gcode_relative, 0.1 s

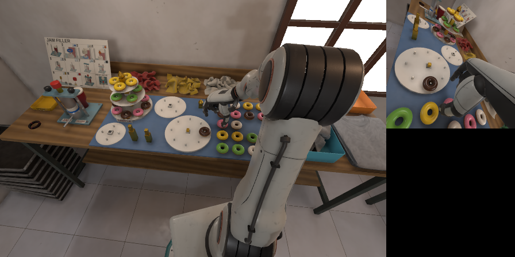R 577 -109 92, 0 1 -100, 82 58 0, 57, tips 22 13 177, 21 120 178, 9 62 105, -14 57 94, -30 55 84. Base. Camera 16 138 726, 63 -15 -76, -23 -97 0

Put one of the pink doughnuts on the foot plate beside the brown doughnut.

G91 G1 X8.8 Y-21.1 Z0.2 A0.1 B0.1 C-1.9 S56.0
